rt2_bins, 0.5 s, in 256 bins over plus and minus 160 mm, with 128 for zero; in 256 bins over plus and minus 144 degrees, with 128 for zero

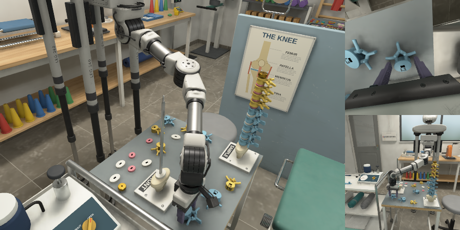R 791 -360 740, 1 0 -100, -2 -100 0, 60. Base. Camera 977 -780 1407, -44 70 -56, 83 56 5

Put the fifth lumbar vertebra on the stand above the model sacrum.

0 128 128 128 128 128 128 168 128 128 128
